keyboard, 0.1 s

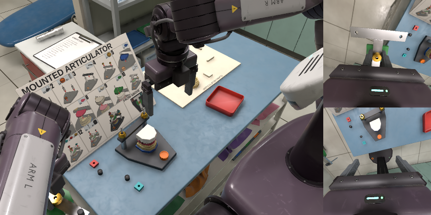R 26 466 480, 0 100 0, 80 0 60, 110. L -236 595 289, 0 100 -1, 45 1 89, 26. Base. Camera 791, 1 72 70, 100 -1 0

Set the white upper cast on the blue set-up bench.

R> a1 s1 L> a1 s1 x26 B 0 -1 0.0
